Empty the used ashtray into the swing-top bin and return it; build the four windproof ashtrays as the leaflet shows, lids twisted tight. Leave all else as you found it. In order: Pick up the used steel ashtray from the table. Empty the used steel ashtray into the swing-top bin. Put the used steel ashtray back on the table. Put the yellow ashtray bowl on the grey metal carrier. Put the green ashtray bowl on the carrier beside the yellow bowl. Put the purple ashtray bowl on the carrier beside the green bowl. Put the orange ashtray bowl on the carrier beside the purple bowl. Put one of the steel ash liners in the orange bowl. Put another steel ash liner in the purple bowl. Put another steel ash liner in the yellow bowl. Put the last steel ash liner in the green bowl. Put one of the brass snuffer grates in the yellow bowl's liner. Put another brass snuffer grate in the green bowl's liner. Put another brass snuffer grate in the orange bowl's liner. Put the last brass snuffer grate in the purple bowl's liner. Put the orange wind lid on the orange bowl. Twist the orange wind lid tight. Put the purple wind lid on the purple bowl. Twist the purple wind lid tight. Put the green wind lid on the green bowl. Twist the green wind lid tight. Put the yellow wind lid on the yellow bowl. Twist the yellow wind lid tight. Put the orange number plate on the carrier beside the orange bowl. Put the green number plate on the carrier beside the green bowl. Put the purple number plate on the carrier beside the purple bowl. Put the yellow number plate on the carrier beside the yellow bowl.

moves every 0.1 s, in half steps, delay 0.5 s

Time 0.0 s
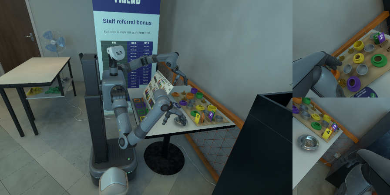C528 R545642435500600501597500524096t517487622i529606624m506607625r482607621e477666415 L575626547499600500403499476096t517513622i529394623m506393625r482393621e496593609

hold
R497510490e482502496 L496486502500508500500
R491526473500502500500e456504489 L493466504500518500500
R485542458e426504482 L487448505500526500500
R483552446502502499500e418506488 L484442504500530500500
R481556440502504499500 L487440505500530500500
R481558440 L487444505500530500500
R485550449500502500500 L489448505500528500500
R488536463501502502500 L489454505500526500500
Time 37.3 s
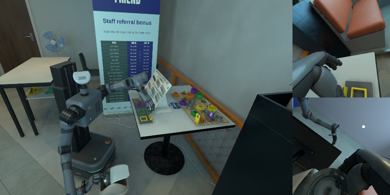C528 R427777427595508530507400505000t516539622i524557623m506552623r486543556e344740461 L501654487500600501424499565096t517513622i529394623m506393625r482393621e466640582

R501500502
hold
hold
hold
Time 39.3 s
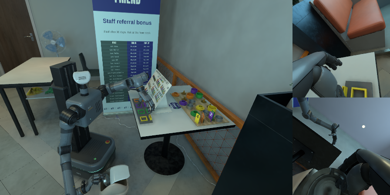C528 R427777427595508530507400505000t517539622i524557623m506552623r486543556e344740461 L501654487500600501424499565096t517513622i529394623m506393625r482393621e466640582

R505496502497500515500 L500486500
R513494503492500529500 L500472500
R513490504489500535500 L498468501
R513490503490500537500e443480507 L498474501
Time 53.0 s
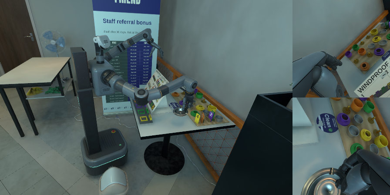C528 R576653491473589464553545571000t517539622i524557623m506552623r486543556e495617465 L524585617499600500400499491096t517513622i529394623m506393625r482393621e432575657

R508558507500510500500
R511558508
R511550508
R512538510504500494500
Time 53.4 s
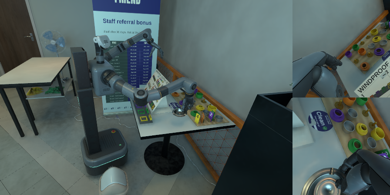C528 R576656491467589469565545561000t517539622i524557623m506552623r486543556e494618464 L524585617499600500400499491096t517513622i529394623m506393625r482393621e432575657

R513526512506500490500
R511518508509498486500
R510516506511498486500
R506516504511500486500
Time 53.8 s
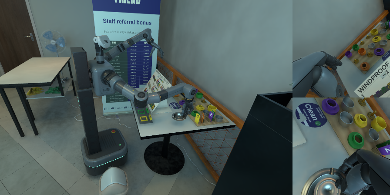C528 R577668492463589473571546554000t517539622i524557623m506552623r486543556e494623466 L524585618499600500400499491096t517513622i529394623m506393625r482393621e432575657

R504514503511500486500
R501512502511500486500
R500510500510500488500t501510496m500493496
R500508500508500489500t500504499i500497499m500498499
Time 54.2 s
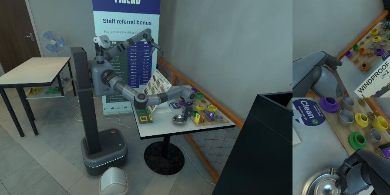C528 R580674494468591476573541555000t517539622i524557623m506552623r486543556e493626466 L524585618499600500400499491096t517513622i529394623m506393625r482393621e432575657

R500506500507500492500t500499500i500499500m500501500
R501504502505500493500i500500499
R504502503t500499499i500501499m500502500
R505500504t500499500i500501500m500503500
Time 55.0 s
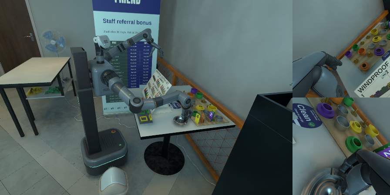C528 R582678495485598489578519559004t516536623i525560624m506553623r486543556e486629459 L524585618499600500400499491096t517513622i529394623m506393625r482393621e432575657

Rt500496500i500502500r500499505
Ri500498500r500499505
R504498503r500499504
R505494504
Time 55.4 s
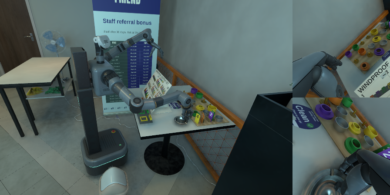C528 R583678496486598489578518559016t516531623i525565624m506561624r487542558e486630460 L524585618499600500400499491096t517513622i529394623m506393625r482393621e432575657

R505478504
R502460504
R497450499
R495448494
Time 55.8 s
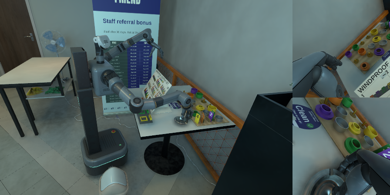C528 R583678496486598490578517560035t517522624i526574625m506572624r487541564e486630460 L524585618499600500400499491096t517513622i529394623m506393625r482393621e432575657

R487446484e493468481
R478442475
R470440468
R469442466
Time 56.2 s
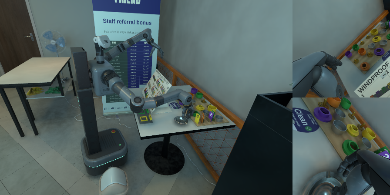C528 R584674497486598489578517560034t517522623i526572625m506572624r487540567e488628461 L524585618499600500400499491096t517513622i529394623m506393625r482393621e432575657

R474450471
R479464477
R489480488
R495494496
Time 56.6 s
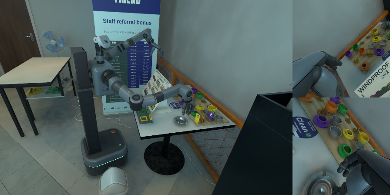C528 R581662494486598489578517559034t517522623i526572625m506572624r487540567e486622457 L524585618499600500400499491096t517513622i529394623m506393625r482393621e432575657

hold
hold
hold
R500494500 L500494500
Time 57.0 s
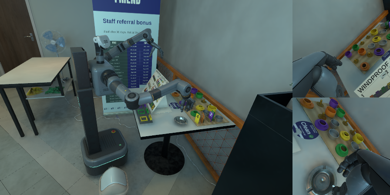C528 R576652488487599489579517559034t517522623i526572625m506572624r487540567e481617451 L524585617499600500400499491096t517513622i529394623m506393625r482393621e432575657

R500484500e500484500 L500484500e500484500
R500472500e500470500 L500472500e498472501
R500464500e500462500 L497464499e498464501
R498456501e500462500 L498456501e501460497
R500452500e500460500 L500452500e501458497
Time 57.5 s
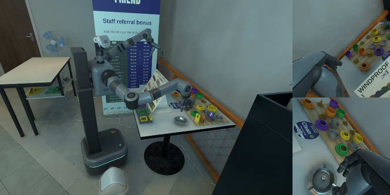C528 R575651487486598489578518559034t517522623i526572625m506572624r487540567e480617451 L524585618499600500400499491096t517513622i529394623m506393625r482393621e432575657

R500454500e500458500 L500454500e501458497
R500462500e500462500 L500460500e500462500
R500462500e500462500 L500462500e500462500
R500464500e500464500 L500464500e501462502
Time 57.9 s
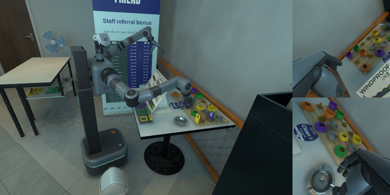C528 R575645487486598489578518559034t517522623i526572625m506572624r487540567e480611451 L524579617499600500400499491096t517513622i529394623m506393625r482393621e432570657

R500456500e500458500 L500458500e500458500
R498458501e500458500 L498458501e500458500
R498462501e500460500 L497462499e498460501
R500462500e500462500 L498460501e500462500
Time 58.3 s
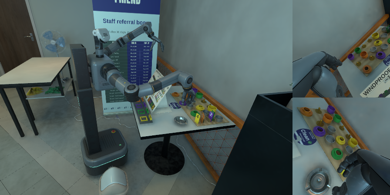C528 R575635487486598489578518559034t517522623i526572625m506572624r487540567e481602451 L524569618499600500400499491096t517513622i529394623m506393625r482393621e432560657

R500460500e500462500 L500460500e500462500
R500462500e500462500 L500464500e500462500
R500466500e500464500 L500466500e501464502
R500460500e500460500 L500460500e500460500
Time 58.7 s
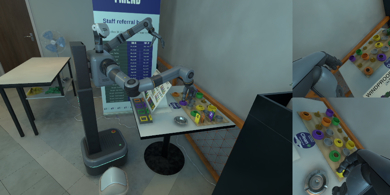C528 R575626487486598489578518559034t517522623i526572625m506572624r487540567e481593451 L524560618499600500400499491096t517513622i529394623m506393625r482393621e432552657

R500458500e500460500 L500458500e500458500
R500458500e500458500 L498458501e500458500
R498458501e500458500 L498458501e500460500
R498458501e500460500 L500460500e500460500
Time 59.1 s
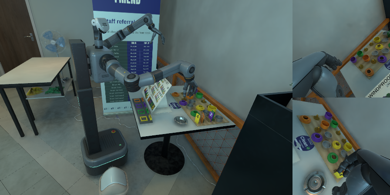C528 R575618487486598489578518559034t517522623i526572625m506572624r487540567e481585451 L524552617499600500400499491096t517513622i529394623m506393625r482393621e432543657

R500460500e500460500 L500460500e500460500
R500466500e500462500 L500466500e499462503
R500476500e497468499 L500476500e498468505
R500486500e497480499 L500486500
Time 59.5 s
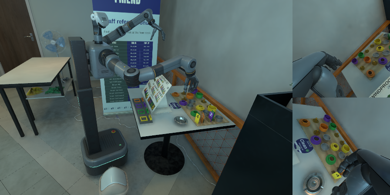C528 R575610487486598489578518559034t517522623i526572625m506572624r487540567e481576451 L524543618499600500400499491096t517513622i529394623m506393625r482393621e432535657

hold
hold
hold
B507500499
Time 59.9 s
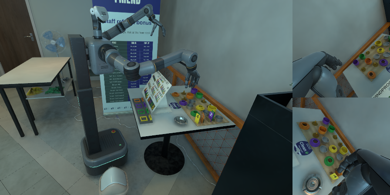C528 R575601487486598489578518559034t517522623i526572625m506572624r487540567e481568451 L524535618499600500400499491096t517513622i529394623m506393625r482393621e432526657

B519500496
B526500494
R510506506 B521500494
B510500496
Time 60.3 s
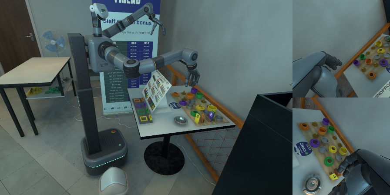C528 R575600487486598489578518559034t517522623i526572625m506572624r487540567e480565451 L524534618499600500400499491096t517513622i529394623m506393625r482393621e432524657

B502500495
B500500490
B501500483
B502500476
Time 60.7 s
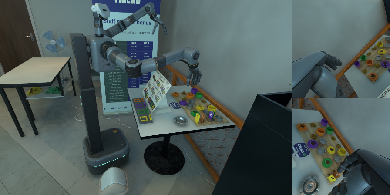C528 R580599488486599490579517559034t517522623i526572625m506572624r487540567e485565454 L529533619500600500400500492096t517513622i529394623m506393625r482393621e438523660

R510506502 L513508504 B504500471
R510508502 L515508503 B505500465
B506500459
R494496496 B506500453
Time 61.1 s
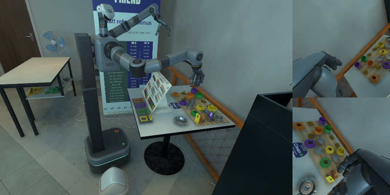C528 R583600488485598489580518558034t517522623i526572625m506572624r487540567e486565453 L535534620499600500400499493096t517513622i529394623m506393625r482393621e443523661

B507500448
R496498497 B507500443
L504502500 B508499438
B509499433
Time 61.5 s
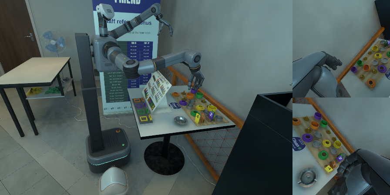C528 R578600475485598491584518552034t517522623i526572625m506572624r487540567e478565447 L539534610499600500400499500096t517513622i529394623m506393625r482393621e453524658

B510499429
B509499426
R496498497 L496498497 B510499423
B510499421
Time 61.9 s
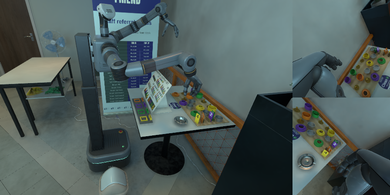C528 R566599451484598493590517539034t517522623i526572625m506572624r487540567e464565438 L548533590500600500401500515096t517513622i529394623m506393625r482393621e471523650

B511499418
B511499416
B511499415
B511499414
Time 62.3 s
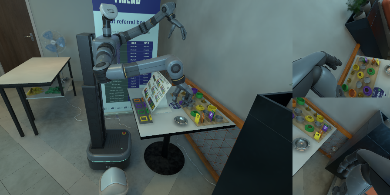C528 R546600421483598496596518520034t517522623i526572625m506572624r487540567e442565429 L557534561499600500406499535096t517513622i529394623m506393625r482393621e494523634

B511499414
B511499414
B511499415
B511499416
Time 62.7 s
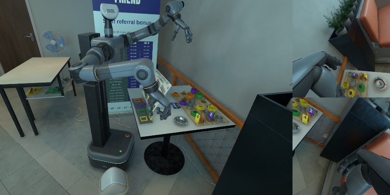C528 R510599389482598501598518493034t517522623i526572625m506572624r487540567e415565425 L558533521499600501419499559096t517513622i529394623m506393625r482393621e515523611

B510499418
B510499420
B510499423
B510499425
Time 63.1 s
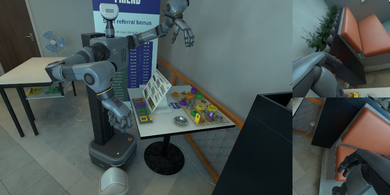C528 R474599370483598505594518471034t517522623i526572625m506572624r487540567e386565427 L551533488500600501434499575096t517513622i529394623m506393625r482393621e531523582

B509499429
B509499433
B508499438
B507499443
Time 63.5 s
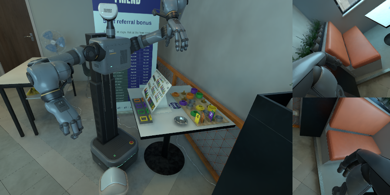C528 R431600360485598509584518449034t517522623i526572625m506572624r487540567e360565437 L534534455500600501455499589096t517513622i529394623m506393625r482393621e538523551

R503500501 B507499448
L502498504 B506499453
B505499458
B505499463
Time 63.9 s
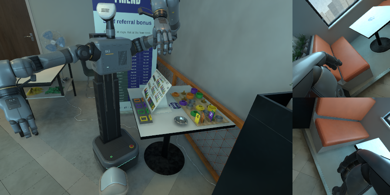C528 R386600360488598513569518430034t517522623i526572625m506572624r487540567e340565450 L510533427500600501479499598096t517513622i529394623m506393625r482393621e538523523

R501498502 B504499469
L503500501 B503499475
R503498501 B502499482
R503498501 B502499488
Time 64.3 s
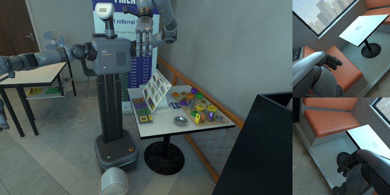C528 R361600366490598514558517420034t517522623i526572625m506572624r487540567e327565463 L493533414500600501493499600096t517513622i529394623m506393625r482393621e534523503

R504498500 L504500503 B501499494
hold
hold
hold
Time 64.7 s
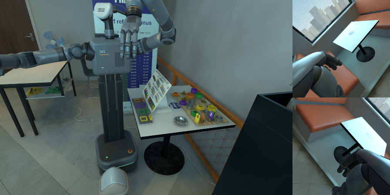C528 R342600372492598515548518414034t517522623i526572625m506572624r487540567e320565471 L479533405500600501504499600096t517513622i529394623m506393625r482393621e531523491

hold
hold
hold
R500500500
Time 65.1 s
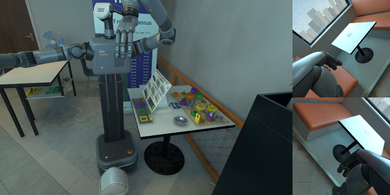C528 R339599374492598516546518413034t517522623i526572625m506572624r487540567e318565473 L476533404500600501507499600096t517513622i529394623m506393625r482393621e530523488

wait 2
B500500500
L496500500499500503500
L491502500500498509500
L482504500501498515500
L473506500500496522500e507510501
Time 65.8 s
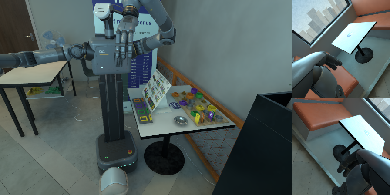C528 R339599374492598516546518413034t517522623i526572625m506572624r487540567e318565473 L476533404500600501507499600096t517513622i529394623m506393625r482393621e530523488

L465506502500494531500e511512503
L458504506502492539500e513518504
L450500508505490549500e514524502
L444494509507488557500e517528503
L445488510513486565500e518530504
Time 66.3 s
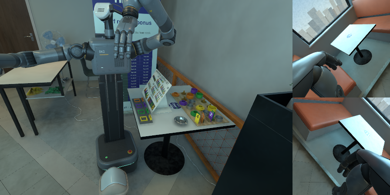C528 R339599374492598516546518413034t517522623i526572625m506572624r487540567e318565473 L474534404494600501506499600096t517513622i529394623m506393625r482393621e530525488

L445480515519484571500e518534504
L448470518524482578500e522538509
L454460519532480585500e523542511
L466452517542478591500e521542510
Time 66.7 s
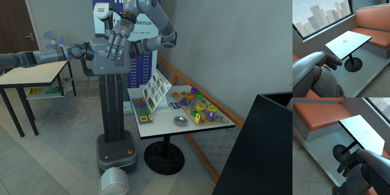C528 R339600374492598516546518413034t517522623i526572625m506572624r487540567e318565473 L465534405471596501501499600096t517513622i529394623m506393625r482393621e533528489

L480444513549478596500e523544515
L497440508558478601500e522544516
L516442501566480603500e523550519
L537446492573482607500e522552520
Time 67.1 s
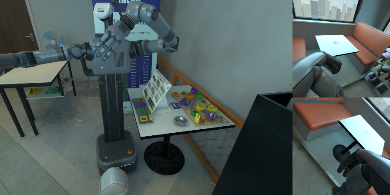C528 R339599374492598516546518413034t517522623i526572625m506572624r487540567e318565473 L450529408423564505492483598096t517513622i529394623m506393625r482393621e537535490

L554454483581484609500e523548522
L570472475586488611500e520546526
L585492468590490614500
L594516463592490614500
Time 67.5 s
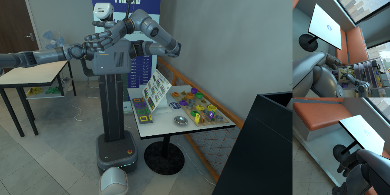C528 R339600374492598516546518413034t517522623i526572625m506572624r487540567e318565473 L444515410400497500502445584096t517513622i529394623m506393625r482393621e542544493

L595544462592492614500
L594566465591494615500
L590588470591494615500
L580606477590490614500
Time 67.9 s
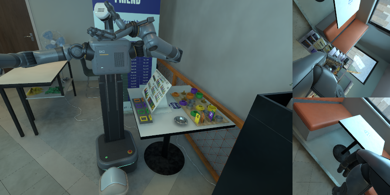C528 R339599374492598516546518413034t517522623i526572625m506572624r487540567e318565473 L456503406432435465549425544096t517513622i529394623m506393625r482393621e546554498

L568622488587488613500e510536537
L557632502582484608500e512530541
L549638513580480603500
L545642526578474595500e508526543
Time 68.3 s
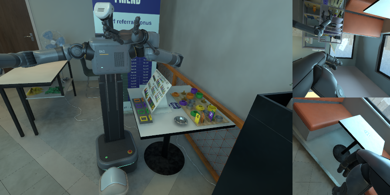C528 R339599374492598516546518413034t517522623i526572625m506572624r487540567e318565473 L476509397487440421592464512096t517513622i529394623m506393625r482393621e550564505

L546646537572466584500e510516546
L554646549570456574500e511510548
L563644558566450563500e510508551
L571636569559444549500e511498553
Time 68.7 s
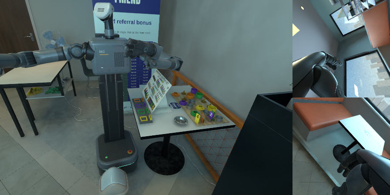C528 R339600374492598516546518413034t517522623i526572625m506572624r487540567e318565473 L495540393519518404585545525096t517513622i529394623m506393625r482393621e553572514

L575626576552442536500e511492553
L574610579547444525500e509492547
L568592580540448517500e507486539
L559576575533452512500e506484533
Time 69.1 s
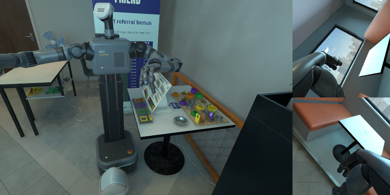C528 R339599374492598516546518413034t517522623i526572625m506572624r487540567e318565473 L503570400510570429542561567096t517513622i529394623m506393625r482393621e555577524

L550560567529458508500
L541546558522466504500
L533532546516474501500
L522522534512482501500
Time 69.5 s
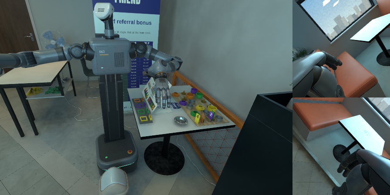C528 R339599374492598516546518413034t517522623i526572625m506572624r487540567e318565473 L520602419502596472484528595096t517513622i529394623m506393625r482393621e557576536

L512514519507490501500
L505504506504496500500
L503500501502498499500
hold
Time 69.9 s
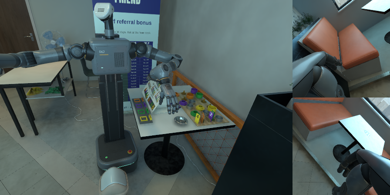C528 R339599374492598516546518413034t517522623i526572625m506572624r487540567e318565473 L531615433500600492456507589096t517513622i529394623m506393625r482393621e558574543

hold
hold
hold
Lr501516502
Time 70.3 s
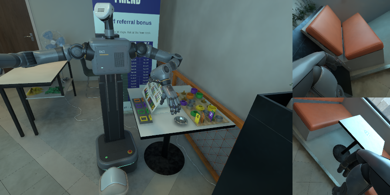C528 R339599374492598515546518413034t517522623i526572625m506572624r487540567e318565473 L535620440500600500445500584096t517513622i529394623m506393625r482393621e558573545

Lr504543493
Lr505562466
Lr503549447
Lr501523454
hold
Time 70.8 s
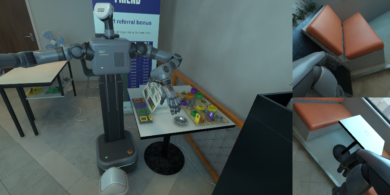C528 R339599374492598516546518413034t517522623i526572625m506572624r487540567e318565473 L535620440500600500445500583096t517513622i529394623m506393625r482393621e558573545

hold
R511518517 L513486520500492500500r500500498
R523538531497500499500 L529470544500484500500t500497501i500502501m500503500
R528548542495502498500 L546468568500476500500t500495501i500504501m500505500e504428561
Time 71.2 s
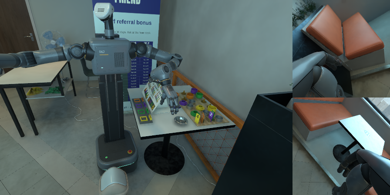C528 R339599374492598516546518413034t517522623i526572625m506572624r487540567e318565473 L535620440500600500445500583096t517513622i529394623m506393625r487459581e558573545

R529548544e490518528 L558474578500470500500m500505500e499404572
R525542536496500497500e491526539 L555484564500474500500t500497501i499505501m500505500
R521536528496500497500 L548494545500482500500t500495500i499505500m500505500
R518534522 L546498537500484500500t500494501i500502500m500501500e478394523
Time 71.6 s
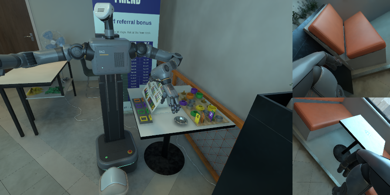C528 R340602376492598516546518413034t517522623i526572625m506572624r487540567e318566474 L537618443500600500441500581096t517513622i529394623m506393625r487460567e558572546

R518530522499500498500 L545500535502484499500t500498500m500501500e462346499
R519534528497500499500 L551504539502486499500t500496501i500502500m500503500e448342482
R520538530497502499500 L559506541500486500500t500488501i499507501m500508500r500500497e449384484
R524542535497502499500 L575508545500484500500t500498500i500501500m500501500r500500499e461430495
